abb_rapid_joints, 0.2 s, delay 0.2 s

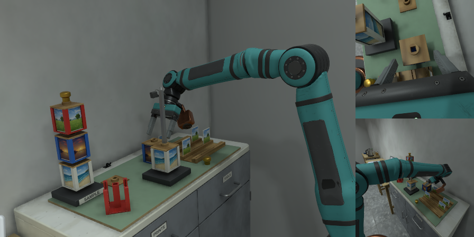R joints 29 11 93 35 82 76, 725 -229 115, 22 53 -82, 92 -38 0, 86. Camera 311 1012 520, 25 -93 -26, -97 -24 -6
MoveAbsJ [29.4,11.2,92.8,35.0,82.3,76.1], vmax, fine, tool0;
g_MoveTo 86.3;

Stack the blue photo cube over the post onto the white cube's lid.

MoveAbsJ [29.4,11.8,95.7,35.3,79.3,74.2], vmax, fine, tool0;
